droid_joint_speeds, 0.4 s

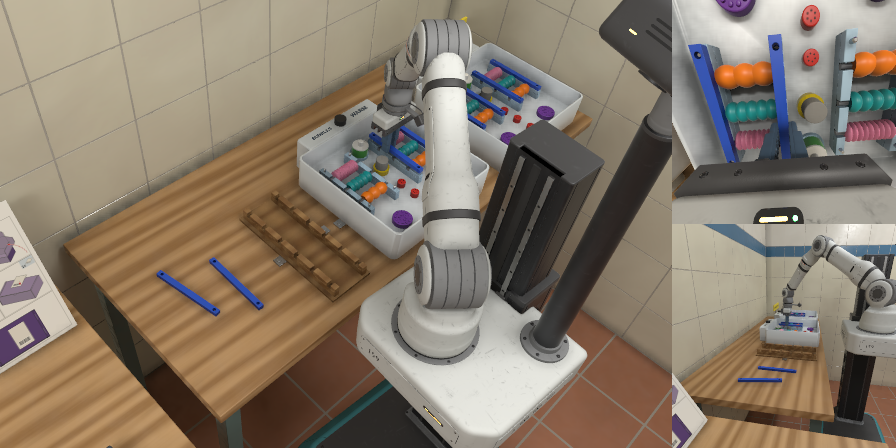R joints 126 52 87 1 41 -41, -300 -491 82, 1 0 -100, 100 7 1, 13. Torso joints 553. Base. Camera 712 370 1255, -47 -47 -75, -76 65 7

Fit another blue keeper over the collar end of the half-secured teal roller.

[0.00, 0.02, 0.00, -0.02, -0.02, 0.02, 1.00, -0.001, 0.000, 0.000, 0.000]
